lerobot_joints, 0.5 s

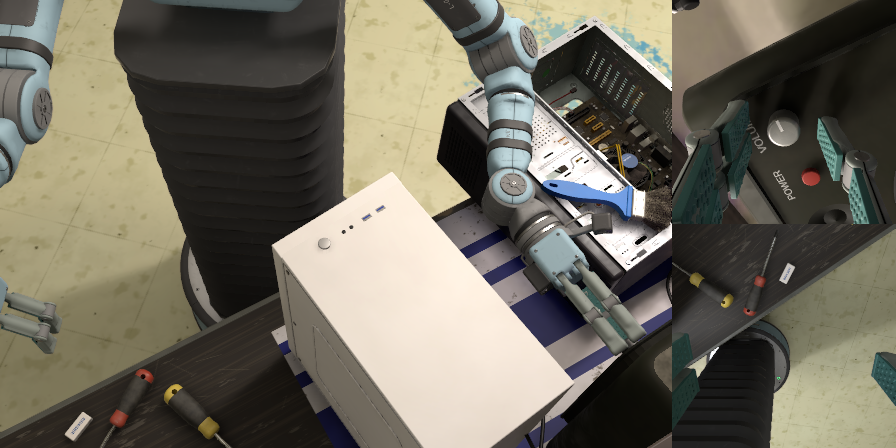R joints 70 0 46 0 -115 0, 552 -212 1126, 0 0 -100, 0 -100 0, 120. L joints -1 41 94 -47 -39 -28, 488 548 1122, 81 59 0, -25 34 -91, 51. Torso joints 489. Camera 845 230 2023, -47 -4 -88, -9 100 0
{"right_j1.pos": 69.5, "right_j2.pos": 0.0, "right_j3.pos": 45.6, "right_j4.pos": 0.0, "right_j5.pos": -115.1, "right_j6.pos": 0.0, "right_grip.pos": 100, "left_j1.pos": -1.5, "left_j2.pos": 41.1, "left_j3.pos": 94.1, "left_j4.pos": -47.1, "left_j5.pos": -39.1, "left_j6.pos": -27.6, "left_grip.pos": 42, "t1.pos": 488.9}

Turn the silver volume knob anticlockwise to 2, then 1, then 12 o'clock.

{"right_j1.pos": 69.6, "right_j2.pos": 0.0, "right_j3.pos": 45.4, "right_j4.pos": 0.0, "right_j5.pos": -115.0, "right_j6.pos": 0.0, "right_grip.pos": 100, "left_j1.pos": -1.3, "left_j2.pos": 40.9, "left_j3.pos": 93.9, "left_j4.pos": -47.2, "left_j5.pos": -38.9, "left_j6.pos": -27.7, "left_grip.pos": 0, "t1.pos": 488.9}
